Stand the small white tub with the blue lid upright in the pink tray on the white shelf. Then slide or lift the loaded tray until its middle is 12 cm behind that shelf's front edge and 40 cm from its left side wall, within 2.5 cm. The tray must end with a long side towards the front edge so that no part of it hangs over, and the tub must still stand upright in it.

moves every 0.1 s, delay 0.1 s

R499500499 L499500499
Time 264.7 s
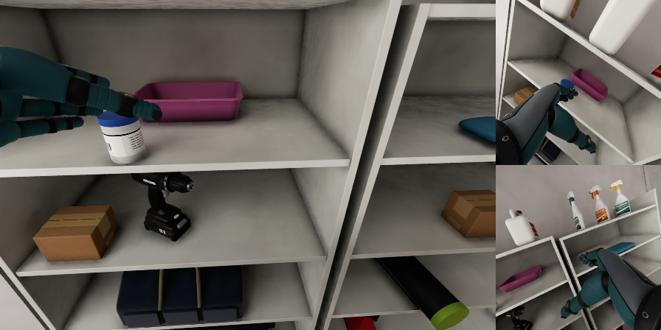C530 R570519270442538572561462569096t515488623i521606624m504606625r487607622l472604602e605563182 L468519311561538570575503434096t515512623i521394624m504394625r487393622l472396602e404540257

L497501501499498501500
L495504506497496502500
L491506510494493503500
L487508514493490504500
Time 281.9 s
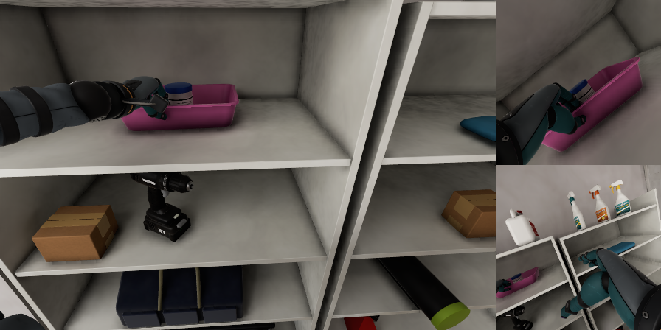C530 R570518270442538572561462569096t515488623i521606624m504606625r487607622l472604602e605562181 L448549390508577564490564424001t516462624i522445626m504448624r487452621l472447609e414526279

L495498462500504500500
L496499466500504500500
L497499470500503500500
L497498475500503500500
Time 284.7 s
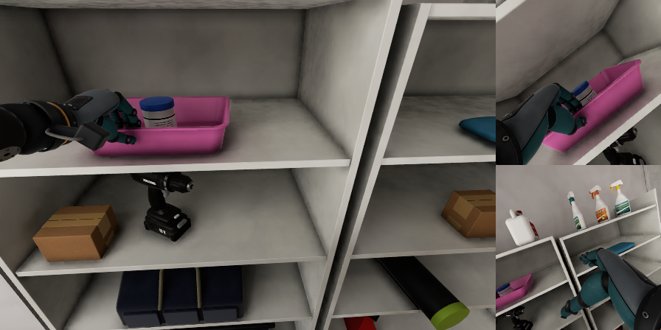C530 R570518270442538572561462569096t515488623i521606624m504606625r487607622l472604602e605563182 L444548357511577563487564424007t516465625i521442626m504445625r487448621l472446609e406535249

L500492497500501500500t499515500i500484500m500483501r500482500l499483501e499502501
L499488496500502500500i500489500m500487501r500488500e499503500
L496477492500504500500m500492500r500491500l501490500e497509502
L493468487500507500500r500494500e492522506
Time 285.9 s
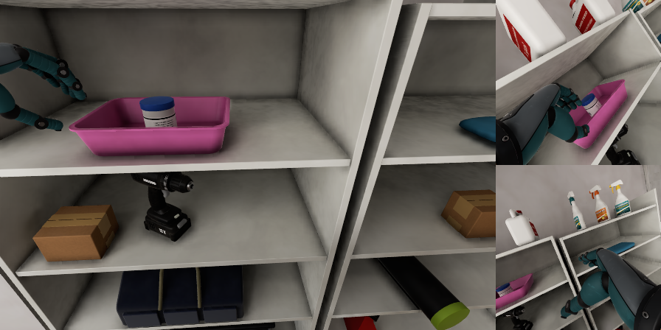C530 R570518270442538572561462569096t515488623i521606624m504606625r487607622l472604602e605563182 L430530338534576555459565435042t515482625i521425626m504425625r487424621l473422609e401559257

L494498493
L499499497499501500500
hold
hold
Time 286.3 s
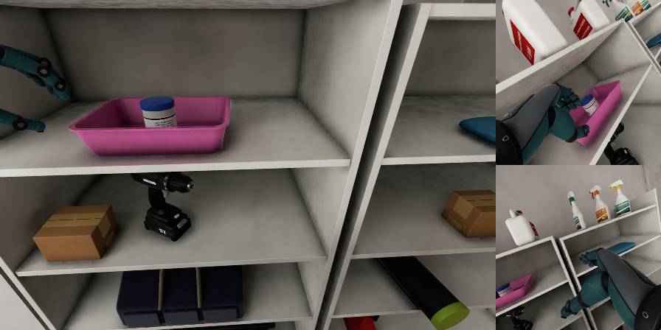C530 R570518270442538572561462569096t515488623i521606624m504606625r487607622l472604602e605563182 L427529335538577552456564438042t515482625i521425626m504425625r487424621l473422609e401560258

hold
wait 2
L500501499
hold
hold
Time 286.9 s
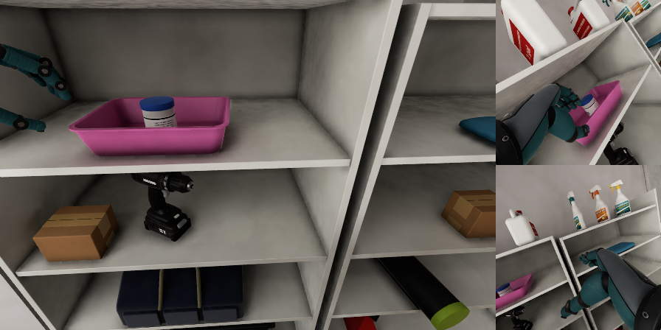C530 R570518270442538572561462569096t515488623i521606624m504606625r487607622l472604602e605563182 L427529335538577552455564437042t515482625i521425626m504425625r487424621l473422609e401559258

hold
hold
L500499498
hold
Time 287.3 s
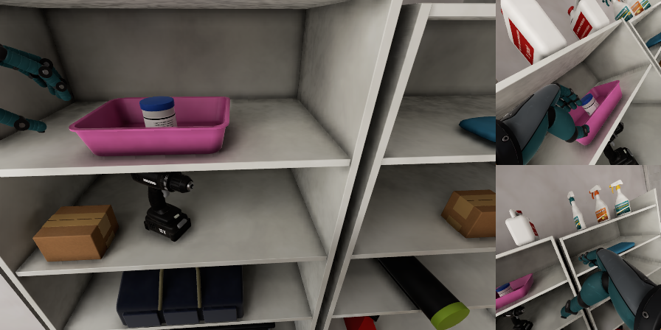C530 R570518270442538572561462569096t515488623i521606624m504606625r487607622l472604602e605563182 L427529335538577552455564437042t515482625i521425626m504425625r487424621l473422609e401560258

hold
hold
hold
hold
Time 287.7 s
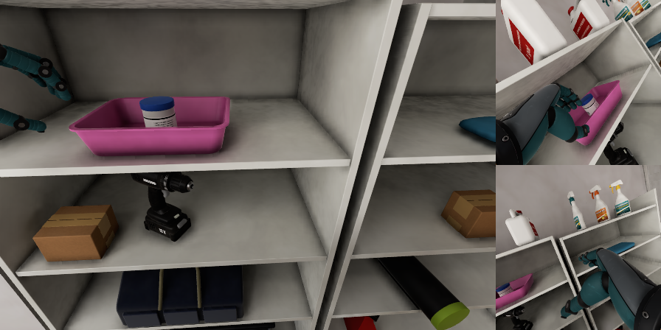C530 R570518270442538572561462569096t515488623i521606624m504606625r487607622l472604602e605563182 L427529335538577552456564437042t515482625i521425626m504425625r487424621l473422609e401560258

done
